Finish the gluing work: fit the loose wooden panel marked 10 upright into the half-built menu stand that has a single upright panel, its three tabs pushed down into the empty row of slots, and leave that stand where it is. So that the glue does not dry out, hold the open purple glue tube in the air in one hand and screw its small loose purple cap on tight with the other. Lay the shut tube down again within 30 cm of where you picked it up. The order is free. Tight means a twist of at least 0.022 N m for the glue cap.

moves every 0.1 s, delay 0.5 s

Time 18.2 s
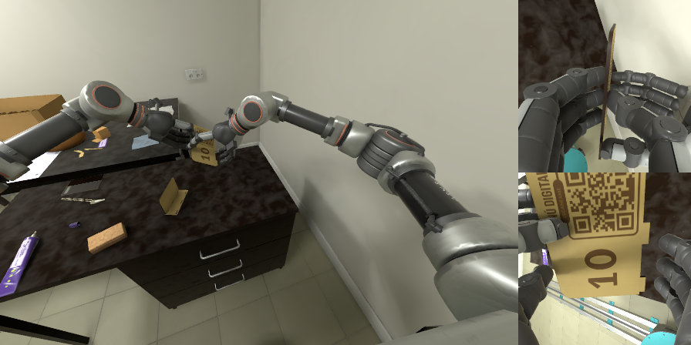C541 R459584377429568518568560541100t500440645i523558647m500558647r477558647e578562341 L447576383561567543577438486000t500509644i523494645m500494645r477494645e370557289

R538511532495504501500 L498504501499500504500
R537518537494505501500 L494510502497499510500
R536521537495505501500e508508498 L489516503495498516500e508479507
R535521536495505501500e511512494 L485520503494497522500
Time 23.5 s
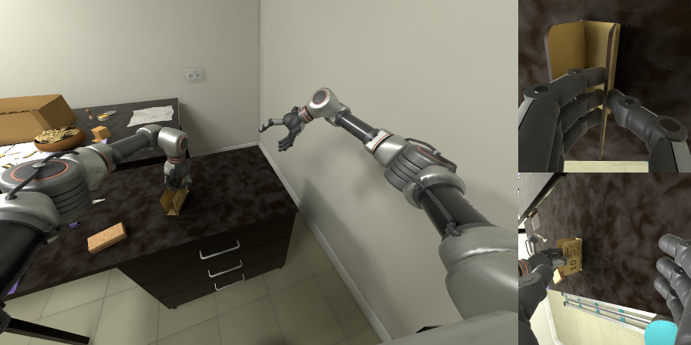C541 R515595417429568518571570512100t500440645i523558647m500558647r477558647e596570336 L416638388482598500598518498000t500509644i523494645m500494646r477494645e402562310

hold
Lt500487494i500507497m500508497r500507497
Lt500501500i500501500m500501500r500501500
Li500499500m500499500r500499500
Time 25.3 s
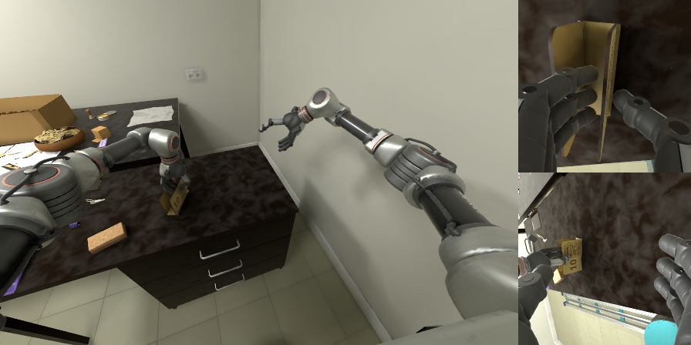C541 R515595417429568518571570512100t500440645i523558647m500558647r477558647e596570336 L414639388489599500599511498014t500517644i523485647m500485646r477485646e400564309

L501464500i500498500r500498500
L502458500m500499500
L503452500
L504448500
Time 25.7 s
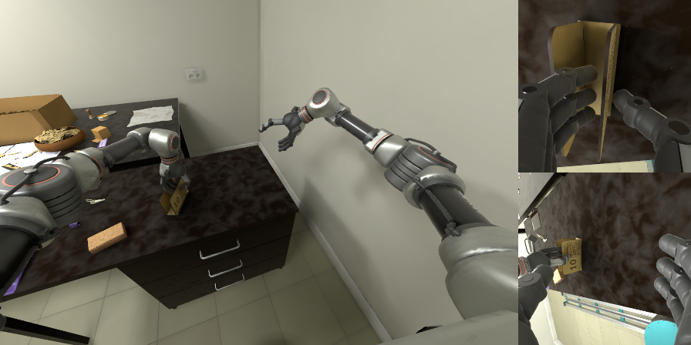C541 R515595417429568518571570512100t500440645i523558647m500558647r477558647e596570336 L414639388489599500599511498015t500517644i523484647m500484646r477485647e400564309

L504448500
L503451500
L502461500
L502473500
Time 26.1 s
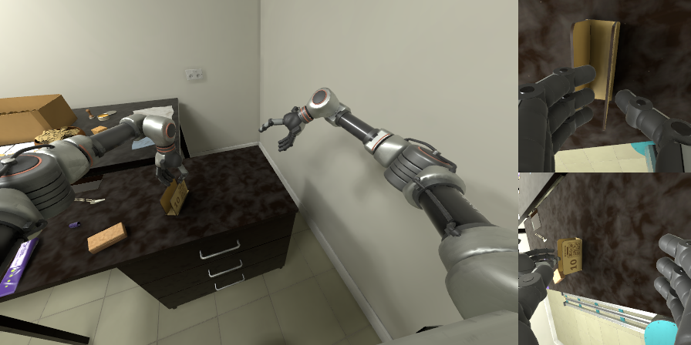C541 R515595417429568518571570512100t500440645i523558647m500558647r477558647e596570336 L414625388489599501599511498019t500520645i523483647m500483646r477482647e398556308

L501487500
hold
hold
hold
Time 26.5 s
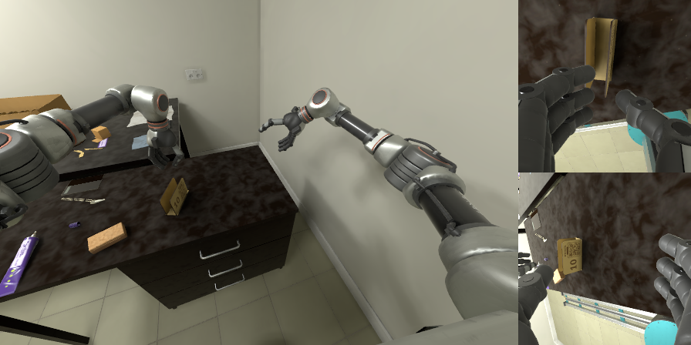C541 R515595417429568518571570512100t500440645i523558647m500558647r477558647e596570336 L416602388489599501599511498020t500520645i523482647m500482646r477482647e398545308

hold
hold
hold
hold
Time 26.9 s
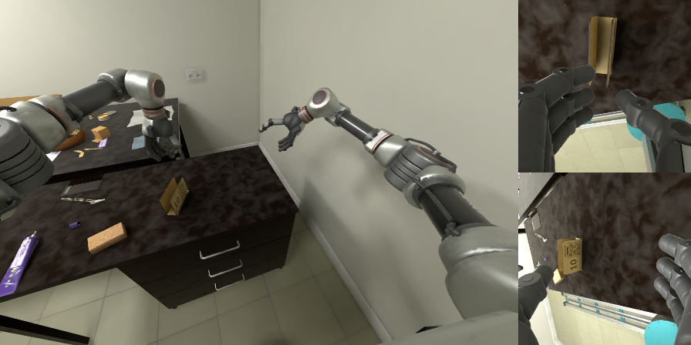C541 R515595417429568518571570512100t500440645i523558647m500558647r477558647e596570336 L416595388489599500599511498020t500520645i523482647m500482646r477482647e399541308

hold
hold
hold
hold
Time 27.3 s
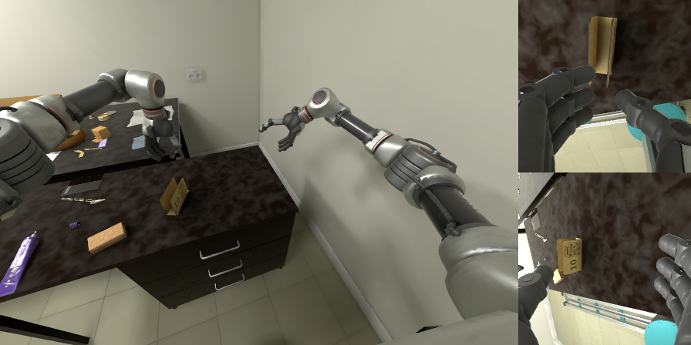C541 R515595417429568518571570512100t500440645i523558647m500558647r477558647e596570336 L416595388489599500599511498020t500520645i523482647m500482646r477482647e399541308

B500503500
B499508500
L499500500 B498515500
B497523500
B495530500
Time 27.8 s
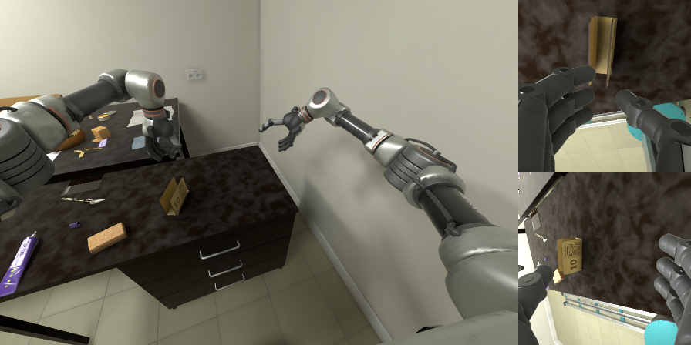C541 R515595417429568518571570512100t500440645i523558647m500558647r477558647e596570336 L416595388489599500599511498020t500520645i523482647m500482646r477482647e399541308

B494536500
B494541500
B493546500
B492552500
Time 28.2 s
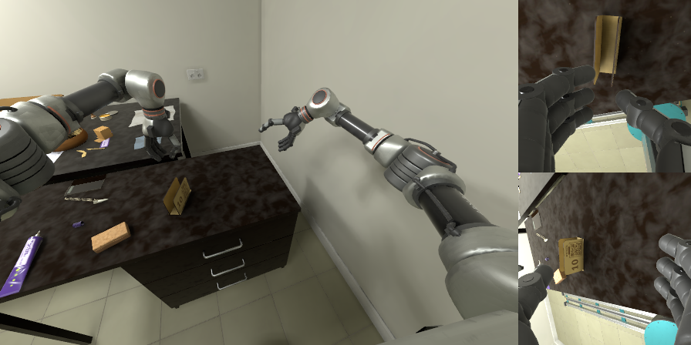C541 R514595417429568518570570512100t500440645i523558647m500558647r477558647e596570336 L416595388489599500599511498020t500520645i523482647m500482646r477482647e400541308

B492557500
B491560501
B490563501
B490566500
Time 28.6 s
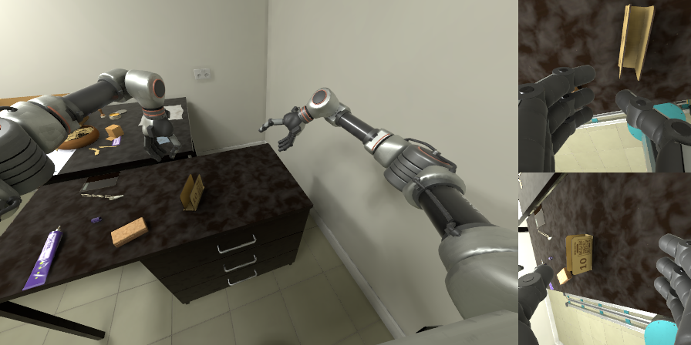C541 R514595417429568518570570512100t500440645i523558647m500558647r477558647e598570336 L416595388489599500599511498020t500520645i523482647m500482646r477482647e401541309

B490569500
B489570500
B489570500
B490570500
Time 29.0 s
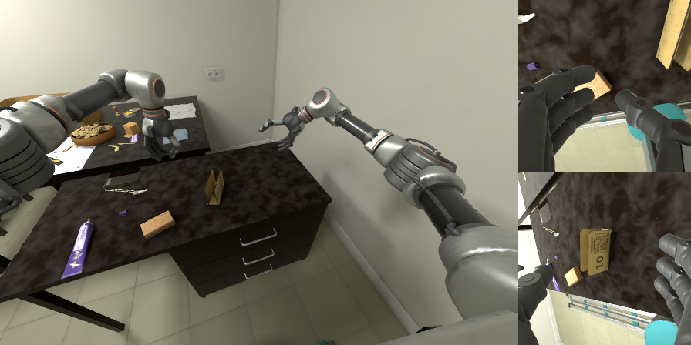C541 R515595417429568518571570512100t500440645i523558647m500558647r477558647e599570337 L416595388489599500599511498020t500520645i523482647m500482646r477482647e403541309

B490570500
B490569500
B490566501
B490563501
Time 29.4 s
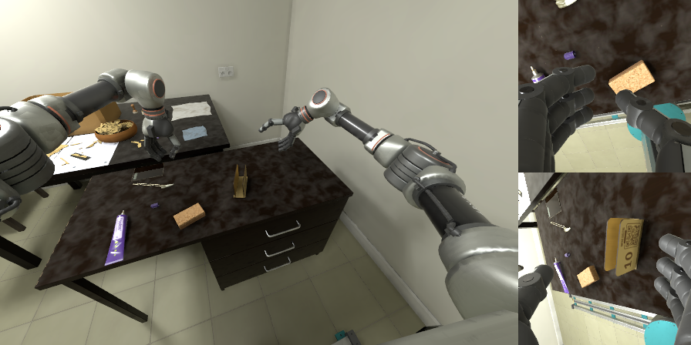C541 R515595417429568518571570512100t500440645i523558647m500558647r477558647e600570337 L416595388489599500599511498020t500520645i523482647m500482646r477482647e403541309

B491560500
B492556500
B492552500
L501500501 B493547500
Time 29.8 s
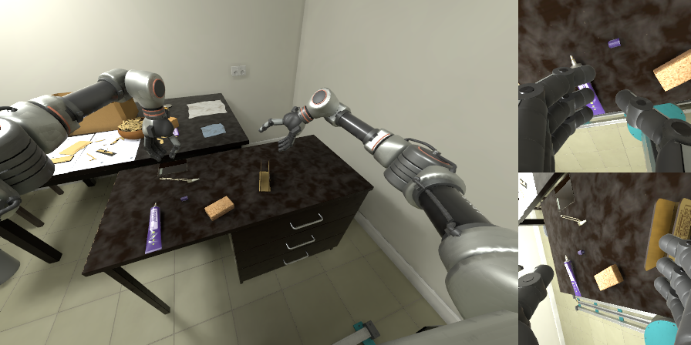C541 R515595417429568518571570512100t500440645i523558647m500558647r477558647e600570337 L416595388489599500599511498020t500520645i523482647m500482646r477482647e403541309

B494541500
B495534500
B496528500
B497522500
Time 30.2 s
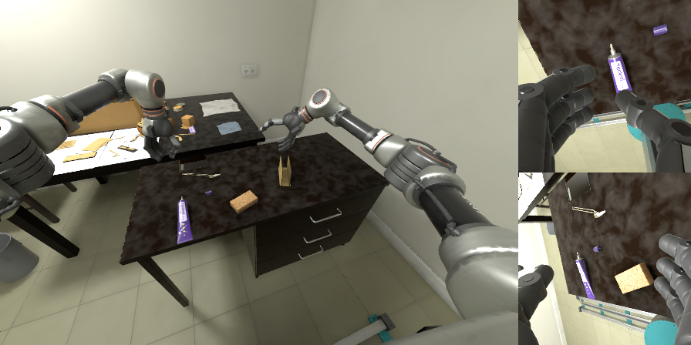C541 R515595417429568518571570512100t500440645i523558647m500558647r477558647e599570337 L416595388489599500599511498020t500520645i523482647m500482646r477482647e402541309

B498516500
B498508500
hold
hold
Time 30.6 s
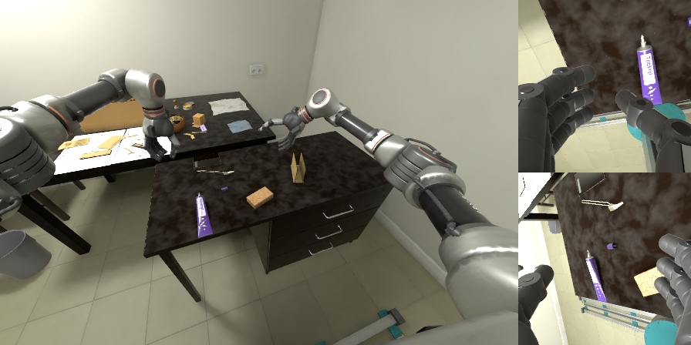C541 R515595417429568518571570512100t500440645i523558647m500558647r477558647e598570336 L417595388490599500599510498020t500520645i523482647m500482646r477482647e401541309

hold
hold
hold
hold
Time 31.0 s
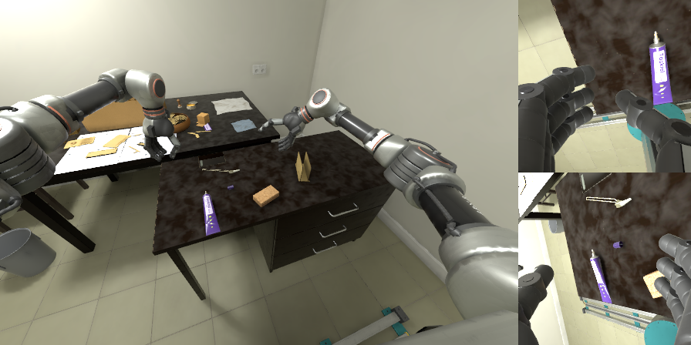C541 R515595417429569518571570512100t500440645i523558647m500558647r477558647e597570336 L417595388490599500599510498020t500520645i523482647m500482646r477482647e400541308

hold
hold
hold
hold
